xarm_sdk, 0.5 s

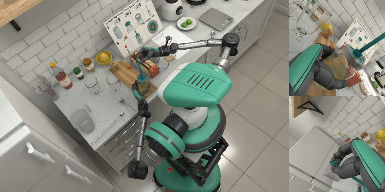R 433 -92 1215, 0 100 -1, 100 0 5, 4, tips 14 35 124, 24 55 125, 7 54 125, -10 43 56, -22 41 51. L 429 -86 989, 22 -97 -8, -97 -22 1, 72, tips 16 -5 124, 21 -91 126, 4 -92 125, -13 -93 122, -27 -90 109. Base. Camera -221 459 2229, 40 -33 -85, -77 -63 -12
right.set_servo_cartesian([433.4, -92.2, 1215.0, 107.1, -87.2, 163.0])
right.set_gripper_position(38)
right.move_thumb(14.5, 34.8, 124.0)
right.move_index(23.7, 54.6, 125.1)
right.move_middle(7.4, 53.6, 125.4)
right.move_ring(-10.3, 42.8, 56.0)
right.move_little(-22.0, 41.4, 51.0)
left.set_servo_cartesian([429.5, -86.2, 988.9, 175.7, -85.5, -72.8])
left.set_gripper_position(639)
left.move_thumb(15.5, -4.6, 124.4)
left.move_index(20.7, -91.3, 125.9)
left.move_middle(3.8, -92.1, 125.3)
left.move_ring(-12.9, -93.2, 121.7)
left.move_little(-27.3, -90.4, 108.9)
base.move(0.0, 0.0, 0.0)

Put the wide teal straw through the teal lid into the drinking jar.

right.set_servo_cartesian([435.0, -91.0, 1156.4, 120.4, -87.5, 149.7])
right.set_gripper_position(0)
right.move_thumb(15.6, 53.8, 117.0)
right.move_index(21.6, 46.6, 121.9)
right.move_middle(5.6, 42.7, 119.5)
right.move_ring(-10.7, 42.3, 55.8)
right.move_little(-21.3, 40.6, 51.7)
left.set_servo_cartesian([429.4, -86.4, 988.6, 170.8, -85.5, -67.9])
left.set_gripper_position(509)
left.move_thumb(16.0, -43.8, 117.6)
left.move_index(20.4, -73.4, 125.9)
left.move_middle(4.6, -81.2, 124.4)
left.move_ring(-12.3, -87.8, 122.4)
left.move_little(-27.3, -86.3, 109.9)
